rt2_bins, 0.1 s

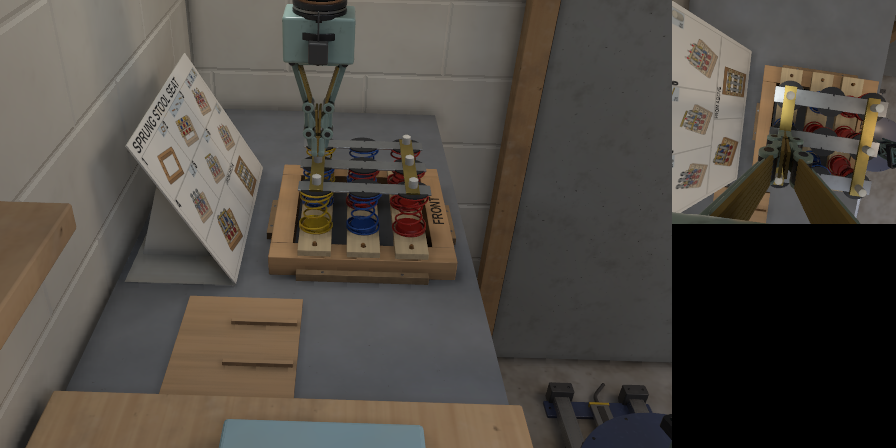R 760 -422 1027, 0 0 -100, -96 29 0, 0. Base. Camera 1049 647 1575, -24 -80 -55, -96 28 2

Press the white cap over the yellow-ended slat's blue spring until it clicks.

0 125 119 132 128 128 128 255 128 128 128
